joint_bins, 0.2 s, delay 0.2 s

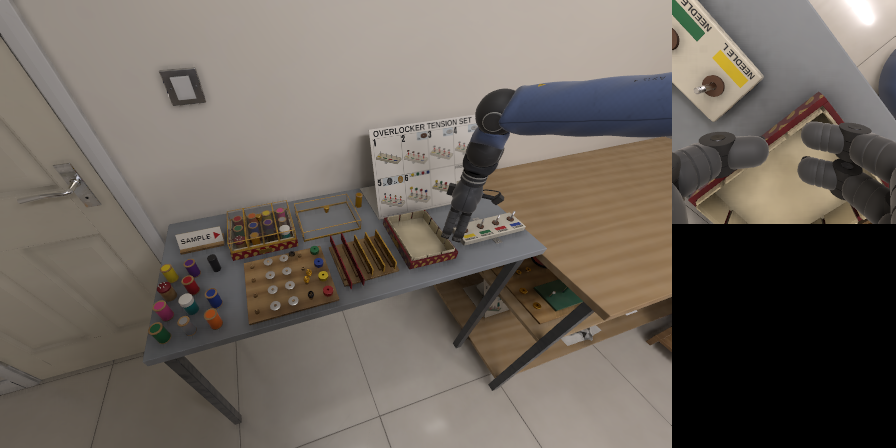R joints 109 45 -120 106 -71 8 -8, 752 -303 73, 1 0 -100, -92 39 -1, 23, tips 0 -23 159, 15 22 160, -15 22 160. Torso joints 658. Base. Head 4 43. Camera 139 0 659, 72 6 -69, 7 -100 0

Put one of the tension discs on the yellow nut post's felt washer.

126 119 133 140 128 125 148 38 128 128 128 128 128 128 128 128 128 128 128 128 128 128 128
